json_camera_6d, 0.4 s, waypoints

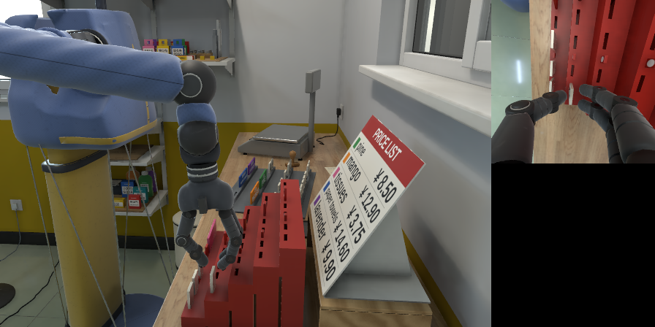R -68 196 854, 8 95 30, 100 -7 -7, 20, tips 0 -23 176, 15 20 178, -15 20 178. Base. Camera 586, -1 -95 -30
{"arm": {"position": [-0.068, 0.196, 0.854], "rotation": [0.046, -0.304, 0.952, 0.995, -0.066, -0.069], "gripper": 0.020, "thumb": [0.000, -0.023, 0.176], "index": [0.015, 0.020, 0.178], "middle": [-0.015, 0.020, 0.178]}, "base": [0.000, 0.000, 0.000]}

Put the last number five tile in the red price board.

{"arm": {"position": [-0.045, 0.134, 0.942], "rotation": [-0.412, -0.273, 0.869, 0.908, -0.199, 0.369], "gripper": 0.025, "thumb": [0.000, -0.024, 0.176], "index": [0.015, 0.024, 0.178], "middle": [-0.015, 0.023, 0.178]}, "base": [0.000, 0.000, 0.000]}
